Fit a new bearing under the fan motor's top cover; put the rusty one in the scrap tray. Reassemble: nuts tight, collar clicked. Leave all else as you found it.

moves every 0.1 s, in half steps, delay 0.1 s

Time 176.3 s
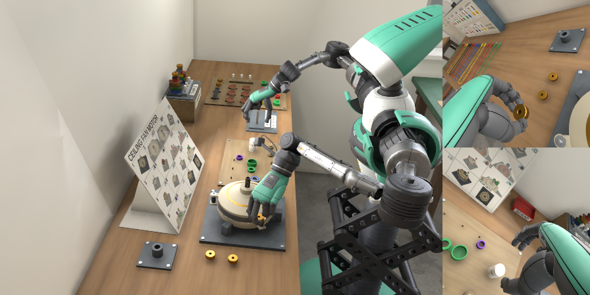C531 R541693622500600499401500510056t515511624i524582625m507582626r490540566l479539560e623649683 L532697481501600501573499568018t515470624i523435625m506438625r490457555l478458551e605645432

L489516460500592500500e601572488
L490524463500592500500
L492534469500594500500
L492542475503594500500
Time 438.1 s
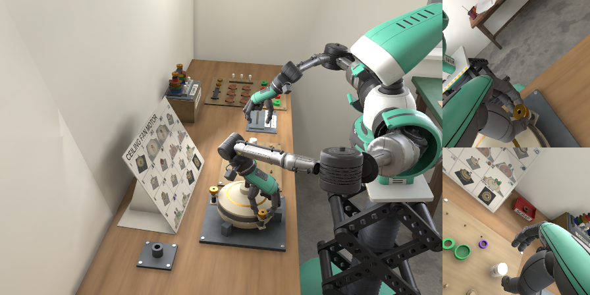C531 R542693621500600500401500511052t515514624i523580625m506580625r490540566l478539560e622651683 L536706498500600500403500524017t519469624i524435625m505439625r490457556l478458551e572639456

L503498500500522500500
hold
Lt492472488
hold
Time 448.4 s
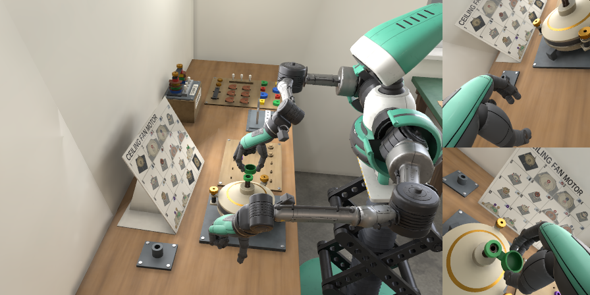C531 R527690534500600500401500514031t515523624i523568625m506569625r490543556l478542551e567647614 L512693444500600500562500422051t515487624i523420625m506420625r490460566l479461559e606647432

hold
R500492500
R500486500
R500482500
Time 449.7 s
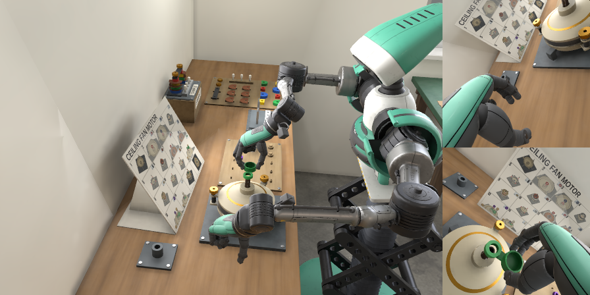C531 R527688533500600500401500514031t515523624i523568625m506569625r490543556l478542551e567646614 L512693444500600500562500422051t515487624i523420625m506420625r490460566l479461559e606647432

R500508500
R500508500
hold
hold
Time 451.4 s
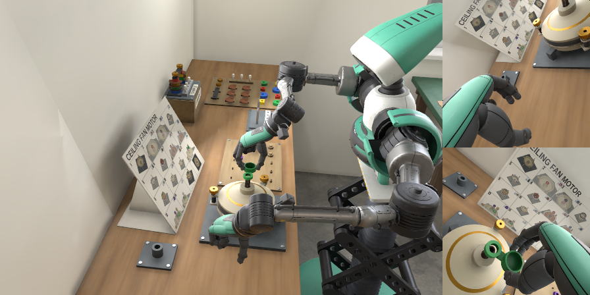C531 R527688534500600500401500514031t515523624i523568625m506569625r490543556l478542551e567646614 L512693444500600500562500422051t515487624i523420625m506420625r490460566l479461559e606647432

R500508500
hold
Rt502518496
hold
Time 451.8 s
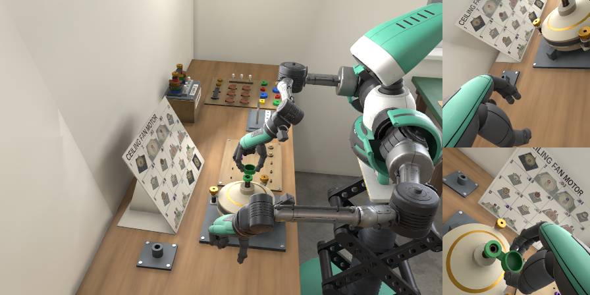C531 R527690534500600500401500514031t515523624i523568625m506569625r490543556l478542551e567647614 L512693444500600500562500422051t515487624i523420625m506420625r490460566l479461559e606647432

hold
R501508498
R501518498
R502522501
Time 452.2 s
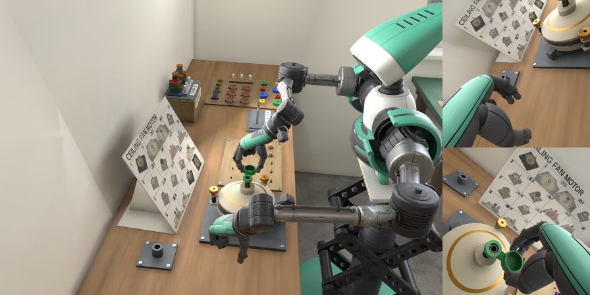C531 R527691533500600500401500514031t515522624i523568625m506568625r490543556l478542551e567647614 L512693444500600500562500422051t515487624i523420625m506420625r490460566l479461559e606647432

R500522503
R500522500
R501518498
R500510500
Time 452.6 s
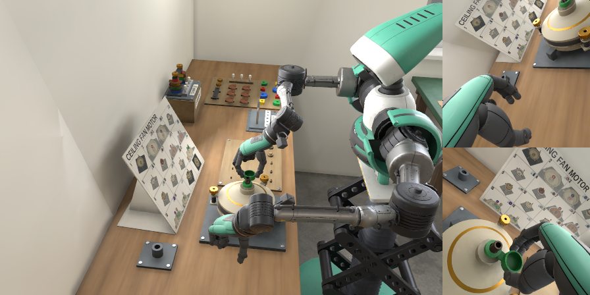C531 R527696533500600500401500514031t515522624i523568625m506568625r490543556l478542551e567650614 L512693444500600500562500422051t515487624i523420625m506420625r490460566l479461559e606647432

hold
hold
hold
Rt501510498i499495499m500496498
Rt499500500i500499500m500499500
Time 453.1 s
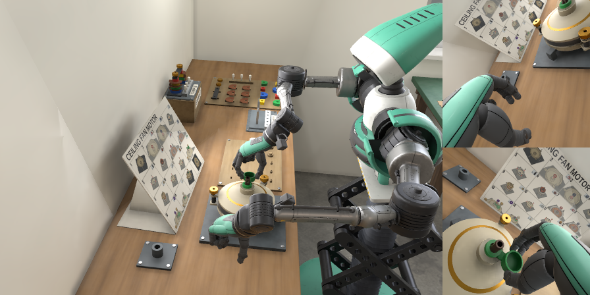C531 R527697533500600500401500514031t515522624i523568625m506568625r490543556l478542551e567650614 L512693444500600500562500422051t515487624i523420625m506420625r490460566l479461559e606647432

Rt500499500i500501500m500501500
Rt500499500i500502500m500502500
Rt500499500i500502500m500502500
Rt500498500i500503500m500503500
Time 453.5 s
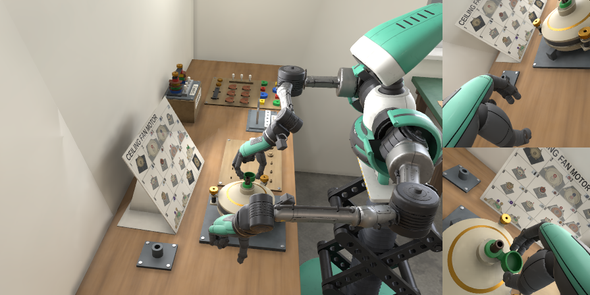C531 R527697534500600500401500514035t515520624i523570625m506570625r490543556l478542551e567650614 L512693444500600500562500422051t515487624i523420625m506420625r490460566l479461559e606647432

Rt500492500i500509500m500509500r500499502l500499503
Rt500493500m500509500r500497504
Rt500496500i500506500r500498506l501498506
Rr500499503
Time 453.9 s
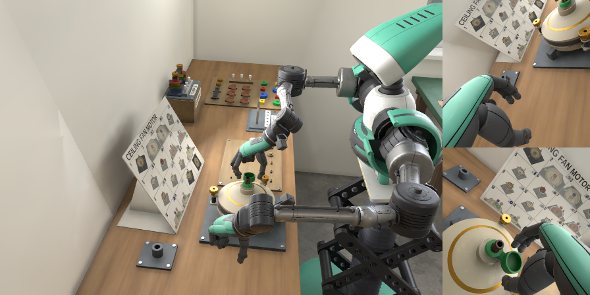C531 R527697534500600500401500514051t515513624i523579625m506579625r490541559l478541554e567650614 L512693444500600500562500422051t515487624i523420625m506420625r490460566l479461559e606647432

Rr500500502l500500503
Rr500500502l500500502
hold
Rr500500502
R502486501r500500502l501500501
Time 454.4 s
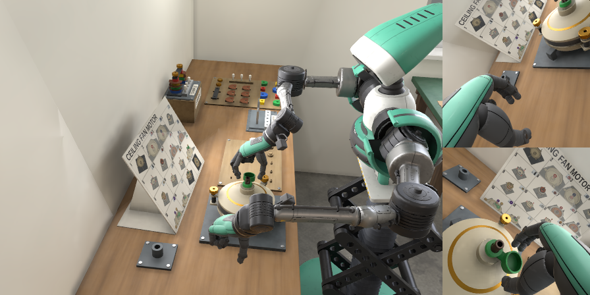C531 R527697534500600500401500514052t515513624i523580625m506580625r490540564l478539558e567650614 L512693444500600500562500422051t515487624i523420625m506420625r490460566l479461559e606647432

R502464501r500500502
R500458521
R499472557e505484554
R496492586e511494583
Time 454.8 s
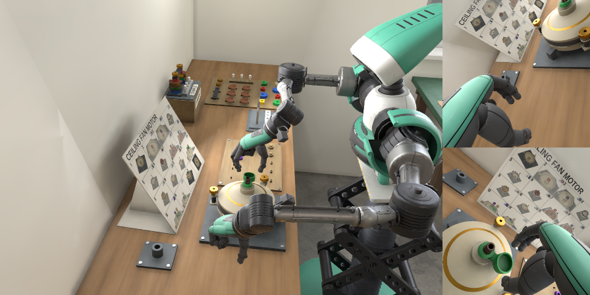C531 R527690537500600500401500514052t515513624i523580625m506580625r490540566l479540559e567648616 L512693444500600500562500422051t515487624i523420625m506420625r490460566l479461559e606647432

R496510598e518506591
R499520601e525512594
R499526601501498498500e532514592
R497524600e539512590
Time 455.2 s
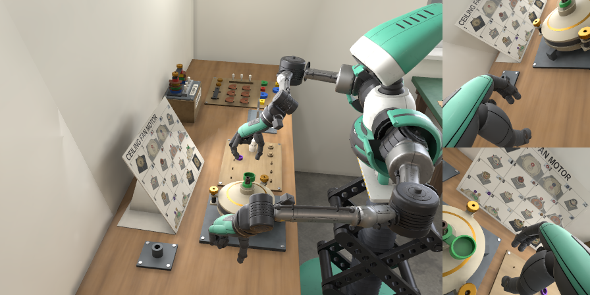C531 R527693558500600500401500514052t515513624i523580625m506580625r490540566l479540559e570649635 L512693445500600500562500422051t515487624i523420625m506420625r490460566l479461559e606647432

R497522600500498500500e546512585
R497524600e551512582
R497524600500498500500e558510577
R497524600
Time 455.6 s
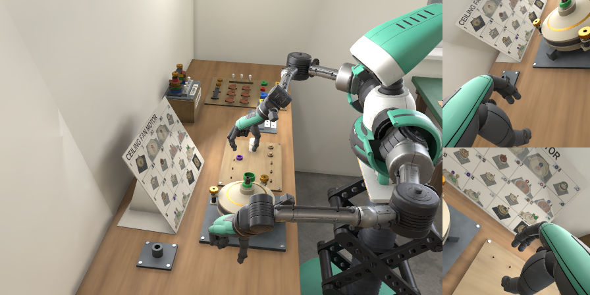C531 R526698579500600500401500513052t515513624i523580625m506580625r490540566l479540559e580651654 L512693444500600500562500422051t515487624i523420625m506420625r490460566l479461559e606647432

R497522600
R499526598501498498500
R497526597
R497542581
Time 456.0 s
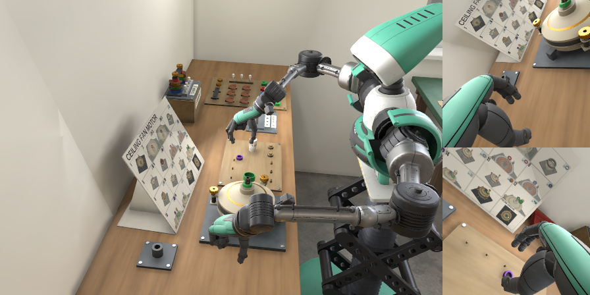C531 R525704601500600500401500511052t515513624i523580625m506580625r490540566l479540559e594654669 L512693444500600500562500422051t515487624i523420625m506420625r490460566l479461559e606647432

R498564556e538514524
R500572528e518516510
R499560510
R502540501
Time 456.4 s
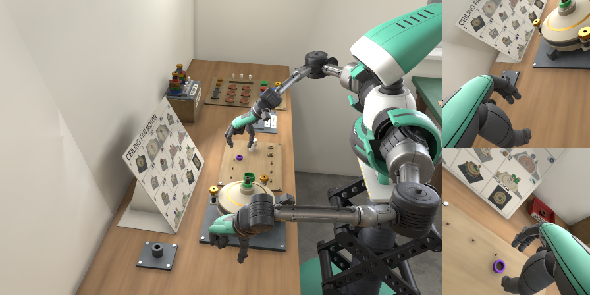C531 R525717611501600500401500511052t515513624i523580625m506580625r490540566l479540559e603657675 L512693444500600500563500422051t515487624i523420625m506420625r490460566l479461559e606647432

R501518498
hold
hold
R500516500499528502500t500503500i500497500m500497500
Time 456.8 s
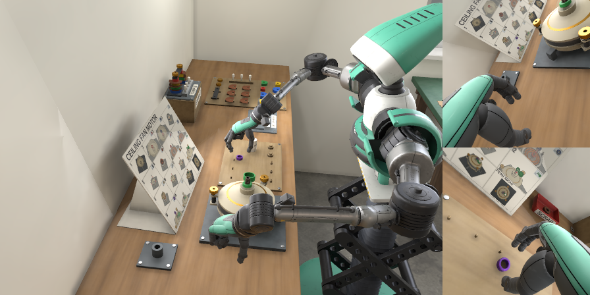C531 R525720611500600500401500511052t515513624i523580625m506580625r490540566l479540559e603659674 L512693444500600500562500422051t515487624i523420625m506420625r490460566l479461559e606647432

R501532498499550502500t500505500i500495500m500495500
R503538497500540500500t500505500m500495500
R500532497i500499500m500499500
R501518498t501509499i500496499m500496499r500500499l500500499
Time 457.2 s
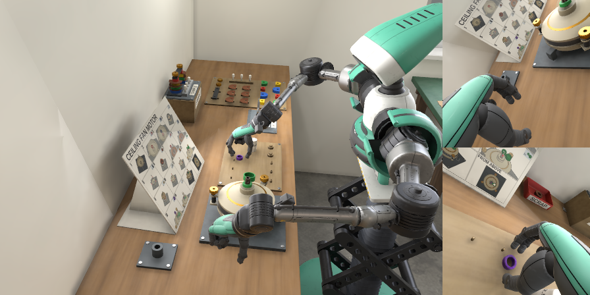C531 R525727611500600500407500536043t515518624i523575625m506575625r490540566l479540559e599663671 L512693444500600500562500422051t515487624i523420625m506420625r490460566l479461559e606647432

R503506500t500501500i500499500m500499500r500500501l500499500
R502500501500500500500t500507499i500495500m500495499r500500499l500500499
Rt500497500i500501500m500501500r500500501l500500501
Rt500501500i500498500m500498500
Rt500503500i500496500m500496500
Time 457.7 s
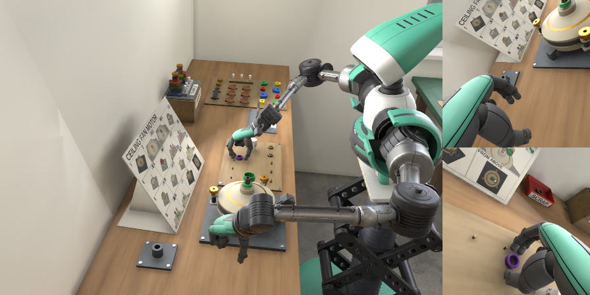C531 R525728611500600500407500536035t515523624i523572625m506573625r490540566l479539559e598664670 L512693444500600500562500422051t515487624i523420625m506420625r490460566l479461559e606647432

Rt500503500i500496500m500496500
Rt500503500i500496500m500496500
Rt500503500i500496500m500496500
Ri500496500m500496500
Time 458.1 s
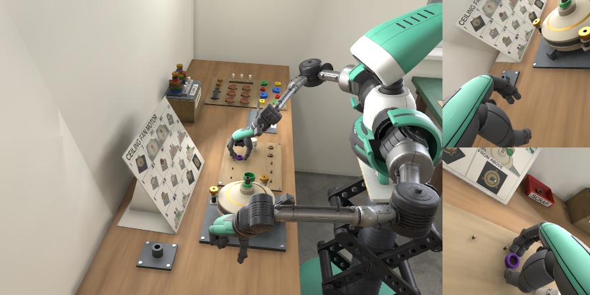C531 R525728611500600500407500536027t515526624i523568625m506568625r490540566l479539560e598664670 L512693444500600500562500422051t515487624i523420625m506420625r490460566l479461559e606647432

Rt500503500i500496500m500496500
Rt500503500i500496500m500496500
Rt500503500i500496500m500496500
Rt499498500i500495500m500501500
